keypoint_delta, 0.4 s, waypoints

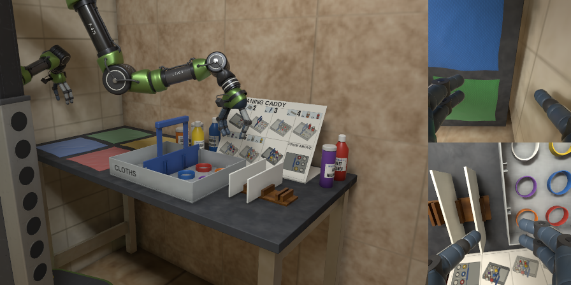R 69 294 1197, 0 100 2, -78 -1 63, 49, tips 0 -33 145, 12 33 147, -12 32 147. L -754 273 1803, 8 98 17, -77 -5 64, 92, tips 0 55 145, 12 -54 146, -12 -54 146. Base. Camera 489, 0 26 96, 100 0 0

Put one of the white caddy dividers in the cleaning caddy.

R553529472502499494496500501t500500500i500500500m500500500 L449442497516509492445498426t500501500i500500500m500500500
